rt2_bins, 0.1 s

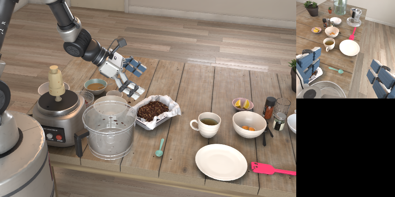R 529 -5 1098, 68 -44 -59, -58 -81 -7, 120. Camera -37 -861 1731, 47 68 -56, 83 -55 3

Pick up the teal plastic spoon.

0 128 128 128 128 128 128 85
